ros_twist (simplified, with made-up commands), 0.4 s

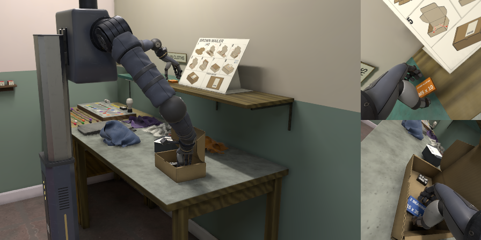R 412 -104 28, 0 0 -100, 39 92 0, 46, tips 15 13 125, 21 73 125, 4 73 125, -12 72 122, -27 71 109. L 680 455 382, 0 0 -100, -99 10 0, 61, tips 15 -8 124, 21 -85 125, 4 -85 126, -12 -86 121, -27 -88 109. Base. Camera -382 -1458 651, 49 84 -24, 86 -50 0

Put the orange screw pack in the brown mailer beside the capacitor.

right_twist: {linear: {x: -0.041, y: 0.009, z: 0.155}, angular: {x: 0.00, y: 0.00, z: 0.00}}
right_gripper: {position: 0.056}
right_thumb: {thumb_x: 0.000, thumb_y: 0.001, thumb_z: 0.000}
right_index: {index_x: 0.000, index_y: 0.019, index_z: 0.000}
right_middle: {middle_x: 0.000, middle_y: 0.015, middle_z: 0.000}
right_ring: {ring_x: 0.000, ring_y: 0.020, ring_z: 0.000}
right_little: {little_x: 0.000, little_y: 0.029, little_z: 0.000}
left_twist: {linear: {x: 0.002, y: -0.004, z: -0.043}, angular: {x: 0.00, y: 0.00, z: 0.00}}
left_gripper: {position: 0.052}
left_thumb: {thumb_x: 0.000, thumb_y: -0.012, thumb_z: 0.000}
left_index: {index_x: 0.000, index_y: 0.014, index_z: -0.002}
left_middle: {middle_x: 0.000, middle_y: 0.013, middle_z: 0.000}
left_ring: {ring_x: 0.000, ring_y: 0.013, ring_z: 0.000}
left_little: {little_x: 0.000, little_y: 0.010, little_z: 0.000}
cmd_vel: {linear: {x: 0.000, y: 0.000}, angular: {z: 0.000}}
